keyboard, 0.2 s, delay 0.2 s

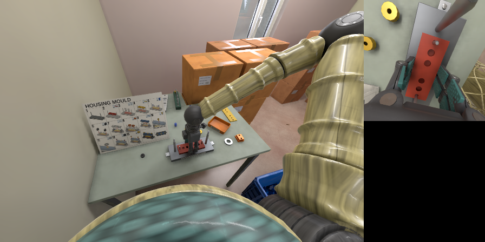R 51 585 373, 0 100 0, 28 0 -96, 54. Base. Head -13 46. Camera 624, 0 72 69, 100 0 0

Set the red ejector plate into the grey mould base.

> z19
